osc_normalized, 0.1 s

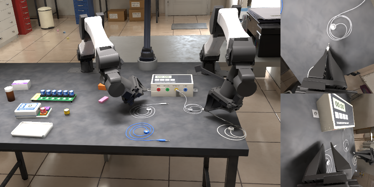R 373 35 47, -40 68 -62, -5 66 75, 20. L 481 278 39, -4 -34 -94, -77 62 -18, 5. Camera 1447 217 569, -88 -16 -44, -16 99 -4

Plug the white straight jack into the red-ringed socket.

[0.000, 0.000, 0.000, 0.000, 0.000, 0.000, 0.48, -0.022, -0.090, 0.005, -0.039, -0.033, -0.099, 1.00]
